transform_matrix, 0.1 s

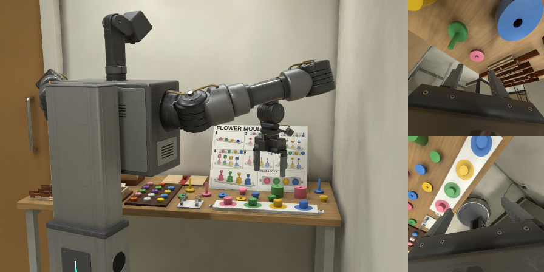R 421 -379 171, 0 0 -100, -41 -91 0, 110. L 429 585 72, -33 29 -90, -67 -74 0, 57. Base. Camera -1122 -853 574, 89 42 -17, 43 -90 -1
right matrix: 0.912 -0.410 0.002 0.421 -0.410 -0.912 0.003 -0.379 0.001 -0.004 -1.000 0.171; gripper: 0.110
left matrix: 0.665 -0.670 -0.330 0.429 -0.603 -0.742 0.292 0.585 -0.441 0.005 -0.897 0.072; gripper: 0.057
base: 0.000 0.000 0.000

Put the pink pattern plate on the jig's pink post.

right matrix: 0.912 -0.410 0.002 0.420 -0.410 -0.912 0.004 -0.380 0.000 -0.004 -1.000 0.171
left matrix: 0.665 -0.673 -0.324 0.422 -0.606 -0.740 0.293 0.592 -0.437 0.001 -0.900 0.048
